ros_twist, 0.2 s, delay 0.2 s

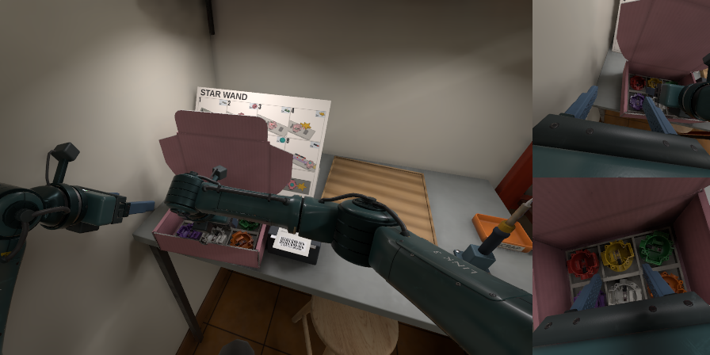R 543 67 859, 46 -15 -87, -31 -95 0, 72. L 507 236 979, 71 -29 -64, -38 -93 0, 80. Base. Head -6 38. Camera 115 -9 1327, 78 -8 -62, -11 -99 0

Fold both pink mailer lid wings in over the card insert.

right_twist: {linear: {x: 0.000, y: 0.000, z: 0.087}, angular: {x: 0.00, y: 0.00, z: 0.00}}
right_gripper: {position: 0.072}
left_twist: {linear: {x: 0.000, y: 0.000, z: 0.000}, angular: {x: 0.00, y: 0.00, z: 0.00}}
left_gripper: {position: 0.080}
cmd_vel: {linear: {x: 0.000, y: 0.000}, angular: {z: 0.00}}
head: {pan: 0.00, tilt: 0.00}
